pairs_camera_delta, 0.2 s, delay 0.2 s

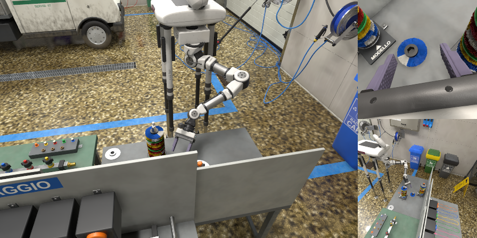R 6 181 1229, -35 93 -13, -89 -28 36, 72. Base. Camera 1079, -2 -76 -65

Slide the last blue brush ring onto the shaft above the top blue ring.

position x=+2 y=+78 z=-5 rotation rx=-0.1 ry=-0.7 rz=-0.7 | base forward=+0 left=+0 turn_left=+0.0
